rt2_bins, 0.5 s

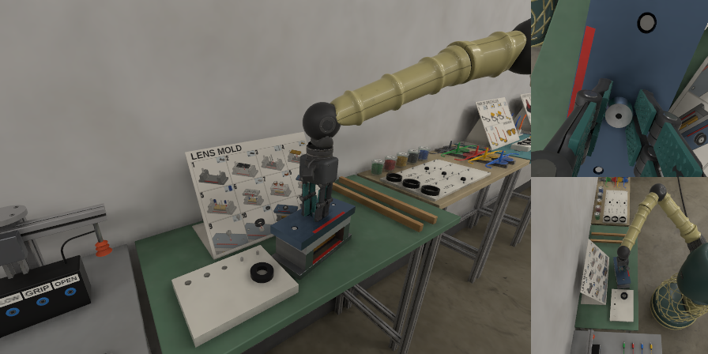R 677 -47 129, 1 0 -100, 99 13 1, 27. Camera 264 410 475, 75 -54 -38, -59 -81 -2

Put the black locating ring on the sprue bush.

0 128 128 130 128 128 128 169
